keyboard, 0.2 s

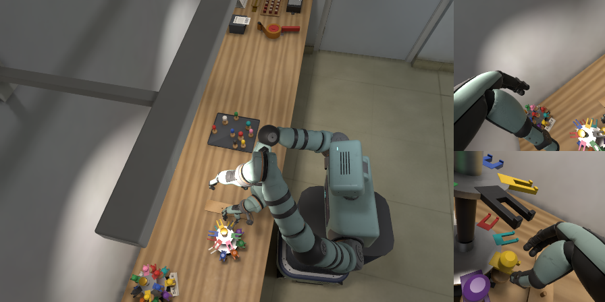R -61 1381 411, -15 94 -31, -93 -2 37, 37, tips 12 14 105, 18 65 106, 4 64 106. L -41 858 363, 0 100 0, 99 0 -11, 81, tips 13 10 103, 18 -89 104, 3 -90 105. Base. Camera 1498, -5 87 49, 100 6 0

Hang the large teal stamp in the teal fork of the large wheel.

R> d8 r15 w41 q1
